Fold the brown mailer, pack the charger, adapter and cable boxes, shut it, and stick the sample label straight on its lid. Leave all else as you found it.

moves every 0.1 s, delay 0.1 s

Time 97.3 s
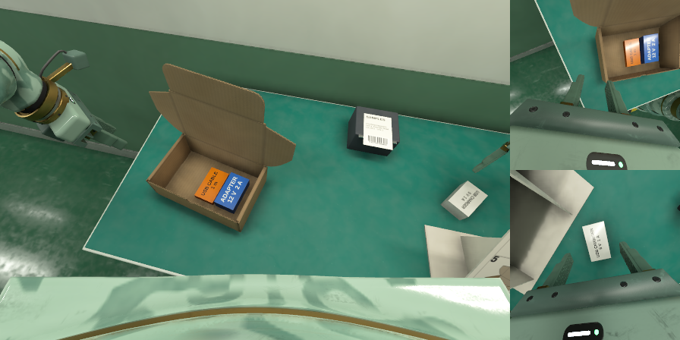C561 R639623306479597485442500581086e635541251 L428601327526594523566500425040e366553260

Re500493504
Re499490504
Re499490505
R500499499e499491506
R501499499e498490505
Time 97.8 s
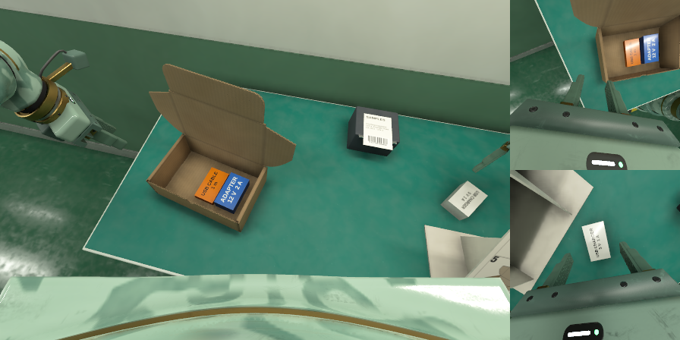C561 R639623307479597485442500581086e634536253 L428601327526594523566500425040e366553259

hold
hold
hold
hold
R500512500
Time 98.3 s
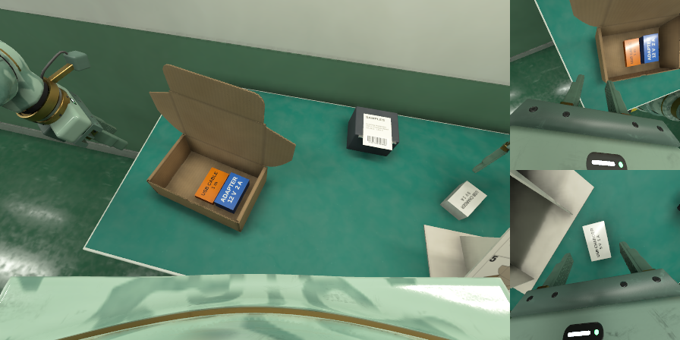C561 R639624307479597485442500581086e634534255 L428601327526594523566500425040e367553260

R500525501e496512510
R499531502500499499500e496520511
R499531502e495519509
R500530501e494518510
R500528501501499500500e494520509
